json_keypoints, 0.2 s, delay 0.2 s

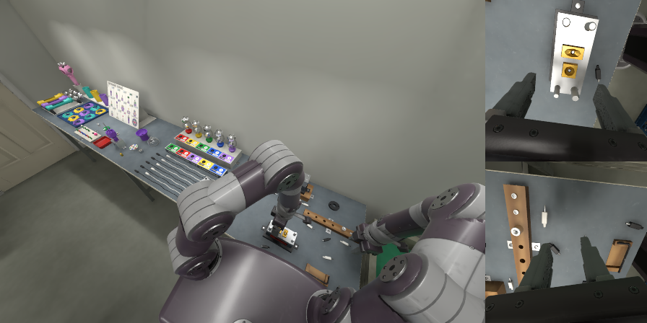R 356 -331 129, 0 1 -100, -99 -15 0, 42. L 317 -19 132, 0 -1 -100, -99 15 0, 84. Base. Camera 13 28 867, 60 26 -76, 39 -92 0
{"right": {"points": [355.7, -331.7, 248.9, 386.3, -325.8, 128.9, 325.2, -335.4, 128.8]}, "left": {"points": [316.1, -17.8, 252.5, 265.2, -10.7, 132.2, 367.9, -26.7, 132.7]}, "base": [0.0, 0.0, 0.000]}

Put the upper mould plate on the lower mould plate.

{"right": {"points": [356.1, -331.0, 248.9, 386.7, -325.4, 129.0, 325.6, -334.9, 128.9]}, "left": {"points": [343.6, 103.4, 252.9, 293.2, 114.7, 132.8, 394.4, 91.0, 133.1]}, "base": [0.0, 0.2, 0.000]}
